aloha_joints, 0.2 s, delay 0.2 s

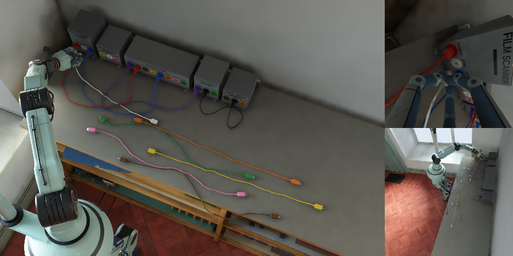R joints -38 65 59 93 -39 -21, 695 376 880, 81 -12 -58, 28 -78 56, 4, tips 0 -13 146, 1 1 140, -13 10 147. Torso joints 286. Base. Camera -202 -557 2512, 41 15 -90, 36 -93 0
[-0.659, 1.138, 1.034, 1.629, -0.681, -0.361, 0.03, 0.000, -0.013, 0.146, 0.001, 0.001, 0.140, -0.013, 0.010, 0.147, 0.286, 0.000, 0.000, 0.000]

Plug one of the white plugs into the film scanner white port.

[-0.661, 1.169, 0.993, 1.593, -0.706, -0.324, 0.18, 0.000, 0.015, 0.127, -0.020, -0.011, 0.121, 0.021, -0.013, 0.117, 0.286, 0.000, 0.000, 0.000]
